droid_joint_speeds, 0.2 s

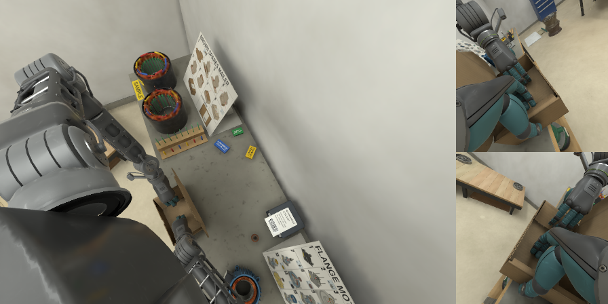R joints 12 8 -105 86 0 -47 22, 25 139 22, -2 -13 -99, 7 99 -13, 63, tips 15 8 124, 20 87 125, 4 84 125, -12 82 121. L joints -6 76 -79 107 -65 8 61, 49 307 43, 2 4 -100, 8 100 4, 36, tips 15 -23 124, 21 -72 125, 4 -75 125, -13 -69 122. Torso joints 613. Base. Head 55 69. Camera 192 46 931, 21 30 -93, 82 -57 0

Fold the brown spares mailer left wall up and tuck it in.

[0.00, 0.00, 0.00, 0.00, 0.00, 0.00, 0.00, 0.37, 0.000, -0.020, -0.004, 0.000, 0.007, -0.002, 0.000, 0.005, -0.002, 0.000, 0.000, 0.000, -0.08, -0.06, 0.12, -0.09, 0.14, 0.10, -0.18, 0.70, 0.000, -0.007, 0.000, -0.002, 0.008, 0.000, 0.000, 0.008, 0.001, 0.000, 0.010, -0.005, 0.000, 0.000, 0.000, 0.00, 0.00, 0.00]
